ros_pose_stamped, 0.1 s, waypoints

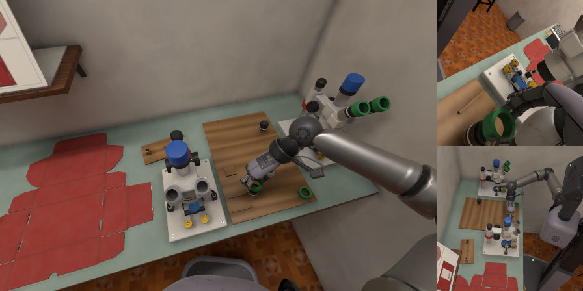R 357 -84 99, 0 0 -100, -41 91 0, 30, tips 13 17 104, 20 60 105, 5 59 105, -9 36 47. Base. Camera 123 4 591, 59 5 -81, 8 -100 0
pose: {position: {x: 0.3568, y: -0.0841, z: 0.0986}, orientation: {x: -0.211, y: 0.977, z: 0.000, w: 0.001}}
gripper: {position: 0.0301}
thumb: {thumb_x: 0.0127, thumb_y: 0.0167, thumb_z: 0.1045}
index: {index_x: 0.0196, index_y: 0.0600, index_z: 0.1053}
middle: {middle_x: 0.0052, middle_y: 0.0589, middle_z: 0.1049}
ring: {ring_x: -0.0085, ring_y: 0.0357, ring_z: 0.0472}
base: {forward: 0.0000, left: 0.0000, turn_left: 0.000}

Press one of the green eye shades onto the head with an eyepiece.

pose: {position: {x: 0.3566, y: -0.0865, z: 0.0875}, orientation: {x: -0.211, y: 0.977, z: -0.001, w: 0.000}}
gripper: {position: 0.0153}
thumb: {thumb_x: 0.0146, thumb_y: 0.0374, thumb_z: 0.0994}
index: {index_x: 0.0183, index_y: 0.0485, index_z: 0.1023}
middle: {middle_x: 0.0048, middle_y: 0.0503, middle_z: 0.1020}
ring: {ring_x: -0.0085, ring_y: 0.0354, ring_z: 0.0479}
base: {forward: 0.0001, left: -0.0001, turn_left: 0.000}
